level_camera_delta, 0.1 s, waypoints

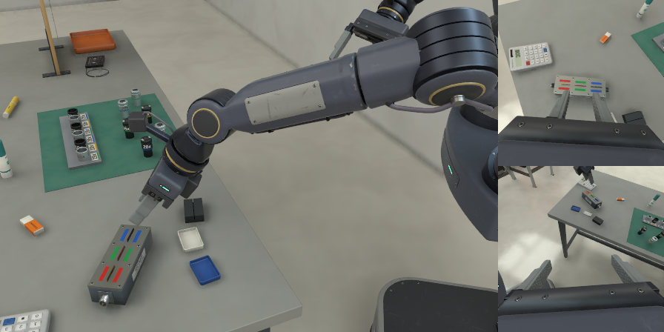R 236 381 981, -56 67 -49, -76 -17 63, 110. L -179 487 622, -59 80 8, 13 1 99, 41. Camera 641, 0 55 84, 100 0 0

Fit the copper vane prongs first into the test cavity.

done
